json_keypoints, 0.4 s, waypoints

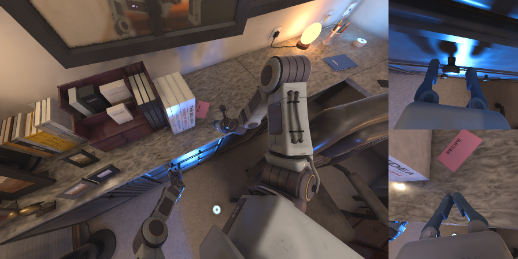R 334 -394 874, 64 -15 -75, -22 -98 0, 0. L 399 -85 653, 64 -39 -66, -52 -85 0, 51. Base. Head -51 64. Camera 200 -48 1505, 28 -34 -90, -77 -64 0
{"right": {"points": [257.3, -376.7, 964.1, 336.3, -384.4, 873.6, 331.9, -403.9, 873.6]}, "left": {"points": [321.7, -37.7, 731.8, 380.1, -115.2, 652.9, 417.0, -54.9, 652.7]}, "base": [0.0, 0.0, 0.000], "head": [-0.883, 1.111]}

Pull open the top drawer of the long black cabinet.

{"right": {"points": [256.6, -376.2, 963.9, 336.2, -384.0, 874.0, 331.8, -403.7, 874.0]}, "left": {"points": [321.7, -37.4, 731.8, 393.3, -93.4, 652.8, 404.0, -76.0, 652.8]}, "base": [0.1, 0.3, 0.000], "head": [-0.884, 1.111]}
